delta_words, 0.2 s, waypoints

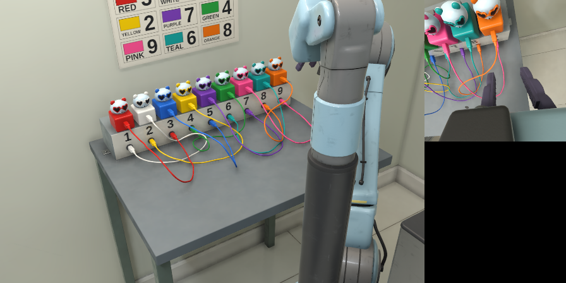R 236 481 1185, -24 86 45, 88 0 47, 40. Base. Camera 666, -3 52 85, 100 5 0

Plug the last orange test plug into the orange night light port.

R right 6 up 8 near 10 tipaway 0 open 1 B500500500
